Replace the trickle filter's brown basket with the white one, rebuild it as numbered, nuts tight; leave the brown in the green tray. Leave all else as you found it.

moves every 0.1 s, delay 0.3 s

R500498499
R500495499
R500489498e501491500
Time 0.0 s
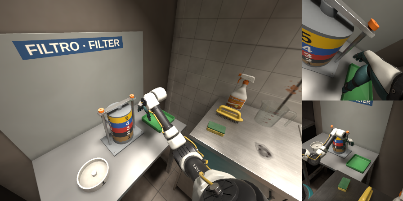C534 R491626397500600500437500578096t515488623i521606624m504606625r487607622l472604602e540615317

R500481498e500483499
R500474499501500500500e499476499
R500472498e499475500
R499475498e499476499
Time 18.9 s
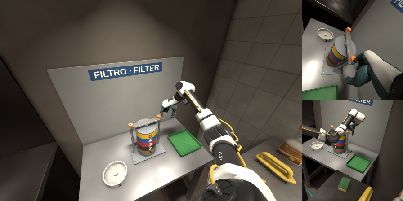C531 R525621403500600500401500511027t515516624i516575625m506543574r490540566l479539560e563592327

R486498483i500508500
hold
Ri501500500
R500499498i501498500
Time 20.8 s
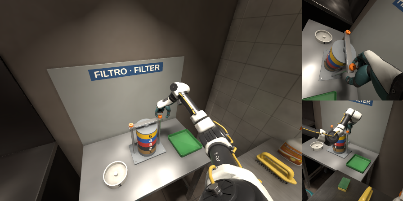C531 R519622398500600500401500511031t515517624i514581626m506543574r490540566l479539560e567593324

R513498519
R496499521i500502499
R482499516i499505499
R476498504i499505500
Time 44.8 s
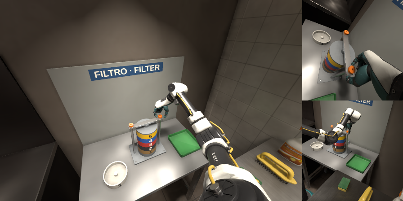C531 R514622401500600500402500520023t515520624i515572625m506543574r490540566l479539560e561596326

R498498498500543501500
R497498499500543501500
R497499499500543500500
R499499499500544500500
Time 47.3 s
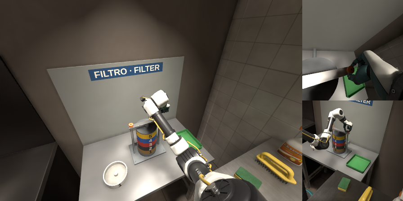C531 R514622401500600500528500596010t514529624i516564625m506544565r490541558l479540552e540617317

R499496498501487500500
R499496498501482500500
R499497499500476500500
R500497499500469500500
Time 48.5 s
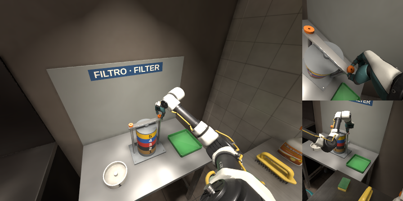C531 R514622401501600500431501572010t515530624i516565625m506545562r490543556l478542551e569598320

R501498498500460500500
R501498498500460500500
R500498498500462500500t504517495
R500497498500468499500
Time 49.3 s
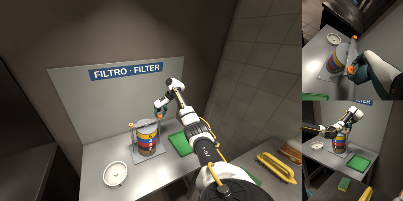C531 R514621401500600500404500472011t516529624i516564625m506545562r490543556l478542551e543590335

R501498497500500500500
hold
hold
R500496497
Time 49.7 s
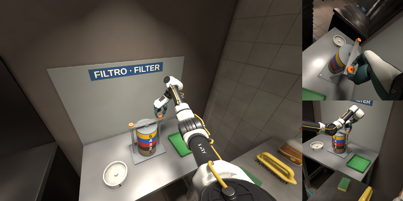C531 R514621401500600500406500466011t516529624i516564625m506545562r490543556l478542551e541589335

R500495497
R500492498
R500489498
R500486497
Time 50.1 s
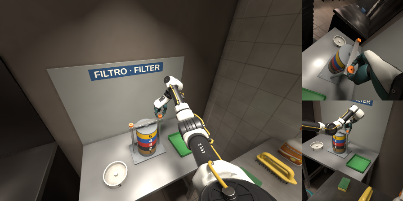C531 R514621401500600500406500466011t516529624i516564625m506545562r490543556l478542551e541588335

R501486495t501518494
R505489488501502500500
R508495480501503500500
R512502471500505500500
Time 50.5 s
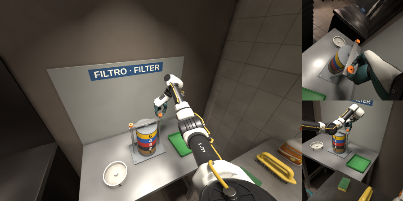C531 R514617401500600500406500466011t517529624i516564625m506545562r490543556l478542551e541587336

R514508466500506500500
R514516466499507501500
R511524470499508501500t500518495
R508534476500509501500
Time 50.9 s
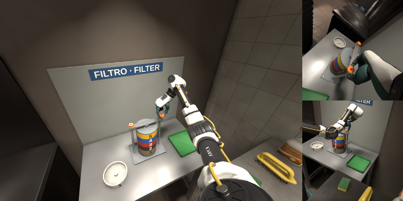C531 R518617392501600501404501471011t517529624i516564625m506545562r490543556l478542551e562592327

R505544482500510501500
R503550487500511500500
R502551491500511500500
R502551489500511500500
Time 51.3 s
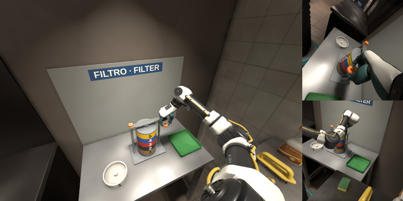C531 R522629381500600500402501483011t516529624i516564625m506545562r490543556l478542551e583585317

R503549484500512500500
R504546477501513500500
R504543472501514500500
R504543469500514500500
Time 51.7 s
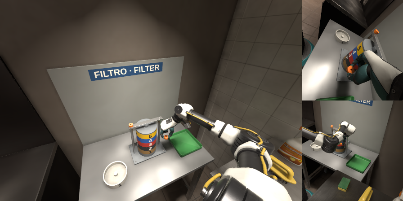C531 R524652376501600500400501499011t516529624i516564625m506545562r490543556l478542551e587589310

R504542469500514500500
R504541473501514500500
R502540478501512500500
R501535484500509500500
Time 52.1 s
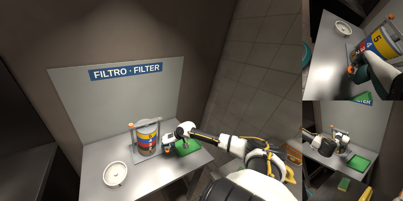C531 R525671365500600499402501520011t516529624i516564625m506545562r490543556l478542551e593592302

R500524492500505500500
R499514497
hold
R499500500500501500500
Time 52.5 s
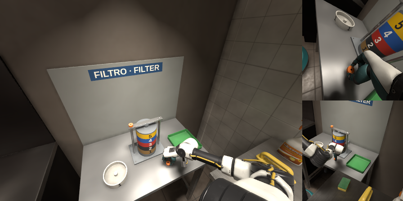C531 R527688357500600500406500535011t516529624i516564625m506545562r490543556l478542551e590606290

R499498500
hold
hold
hold
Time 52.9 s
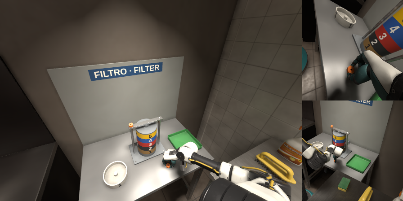C531 R527690357500600500407500536011t516529624i516564625m506545562r490543556l478542551e589608289

hold
hold
R499499501
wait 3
R498500499
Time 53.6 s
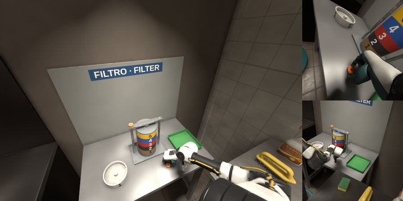C531 R527690357500600500407500536011t516529624i516564625m506545562r490543556l478542551e589608289

R497502499
R498504499
R499505500
R499504500
hold
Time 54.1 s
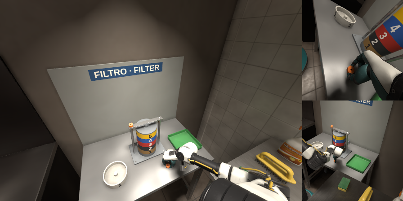C531 R527692357500600500407500536011t516529624i516564625m506545562r490543556l478542551e588610288

hold
R499499499
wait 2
Rt501514496i502485495
R499499500500499500500t500505499i500495499
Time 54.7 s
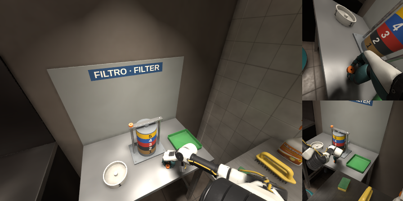C531 R527693357500600500407500536011t516529624i516564625m506545562r490543556l478542551e587611288

Rt500499500i500501500
Rt500497500i500503500
Rt500495500i500505500
Rt500493500i500507500m500499505r500500503l500499504
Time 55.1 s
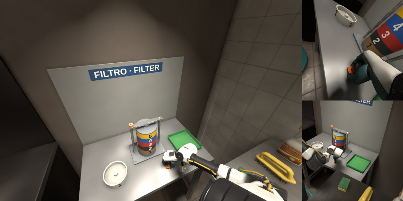C531 R527693357500600500406500535013t515528624i515565626m506546562r490543556l478542551e587611288

Rt500495500m500499506r500499504l500499503
Rm500500506r500498507l501498506
R499497499t500498500i500502500m500500506r500499504l500499503
R499491499m500499505r500500504l500500503
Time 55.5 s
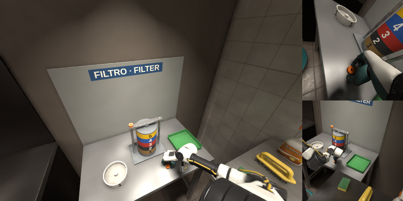C531 R527693357500600500406500535022t515521624i516572626m506544567r490542558l478541553e587611288

R498483500500501499500m500499504r500500502l500500502
R493473500500505499500r500500502
R486465499500510500500r500500502l501500501
R479460497500515500500l501500501
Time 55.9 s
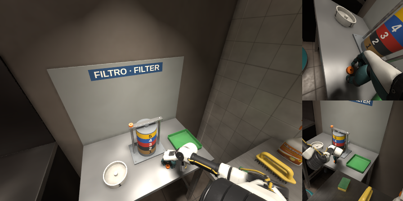C531 R526690357500600500407500536024t515519624i516574626m506544573r490541564l478540558e589608289

R475458497500517500500r500499501
R472457497500519500500
R471458498500520500500
R470459499500520500500
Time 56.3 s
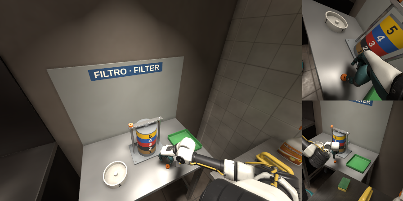C531 R519674356501600500415500553024t515519624i516574626m506544574r490541566l479539559e594601291

R470459500500520500500
R472455500500520500500
R475452501500519500500
R477450503500519500500
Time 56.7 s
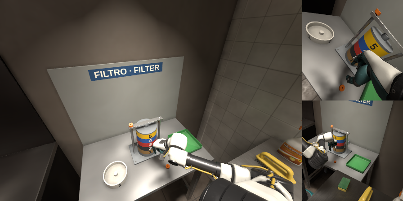C531 R507657356500600500434500575024t515519624i516574626m506544574r490540566l479539559e587611289

R478450506500519499500
R476452510500519499500
R473457515500519499500
R469465521499519499500
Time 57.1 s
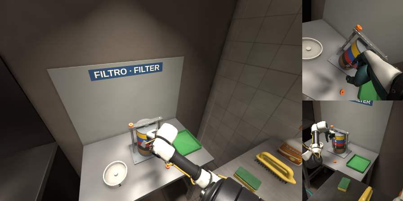C531 R498636357499600501459499591024t515519624i516574626m506544574r490540566l479539559e559630290

R465471526499519499500
R462477530500519499500
R460482533500518498500
R464489531500515498500
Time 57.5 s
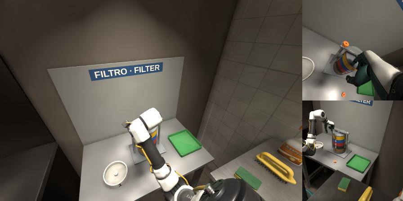C531 R486620366499600500486500599024t515519624i516574626m506544574r490540566l479539559e516631296

R470495526501512499500
R481501517501508500500
R489505509501505500500
R496504503
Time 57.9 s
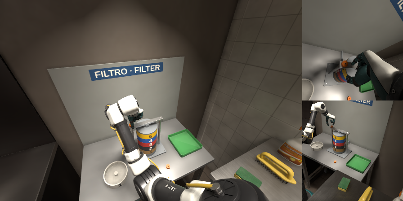C531 R471615378500600499509501600024t515519624i516574626m506544574r490540566l479539559e495620302

hold
hold
hold
hold
